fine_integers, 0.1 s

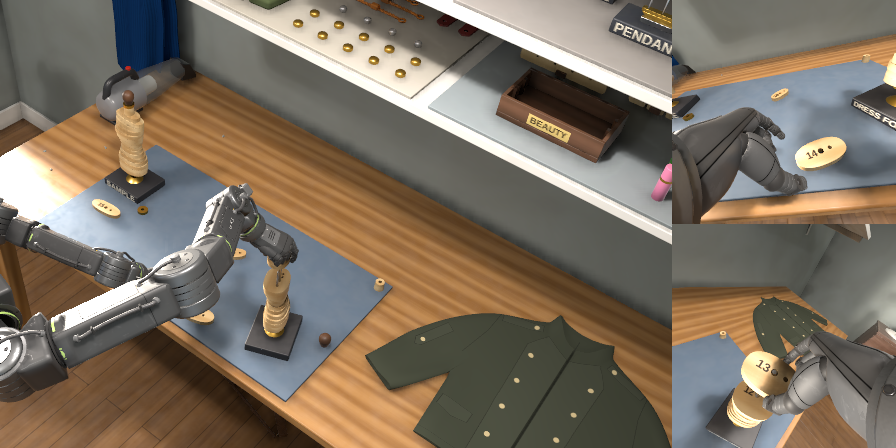R 688 -149 304, 23 14 -96, 57 -82 2, 31, tips 13 9 104, 12 68 105, 6 38 52, -9 36 47, -18 35 43. L 548 58 64, 25 -43 -87, -86 -50 0, 39, tips 12 -4 104, 12 -74 106, 5 -37 63, -8 -34 55, -18 -33 50. Base. Camera -123 -1049 1596, 53 49 -70, 75 -65 11
68808,-14934,30422,-29152,-9095,-3994,3079,1283,917,10441,1243,6751,10539,559,3762,5245,-884,3556,4713,-1817,3475,4315,54781,5815,6350,24362,-14023,6522,3862,1247,-421,10442,1237,-7428,10572,521,-3658,6261,-792,-3381,5537,-1787,-3280,5019,0,0,0

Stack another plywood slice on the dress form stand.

68806,-14971,30002,-29147,-9095,-4002,1605,1384,2576,10237,1445,5153,10343,561,3739,5269,-902,3576,4681,-1779,3475,4360,54790,5825,6344,24370,-14030,6516,3880,1252,-363,10458,1239,-7442,10572,522,-3658,6270,-791,-3374,5533,-1724,-3233,4976,-15,-2,-3
